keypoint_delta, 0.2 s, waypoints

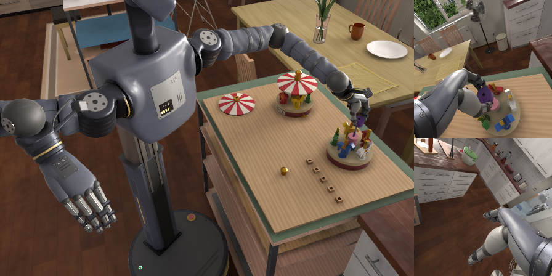R -272 574 440, 0 100 0, 76 0 -65, 96, tips 15 -12 123, 21 106 124, 4 106 125, -13 107 122, -28 104 102. L 531 842 1005, 16 97 -19, -79 1 -61, 31, tips 16 -22 124, 24 -68 125, 6 -68 125, -10 -43 56, -22 -42 51. Base. Camera 1903, -4 67 74, 100 5 0

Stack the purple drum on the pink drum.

R500500500 L500528500511499510488499492t501483496i498509498m500509497r500500500l501501501 B500500500
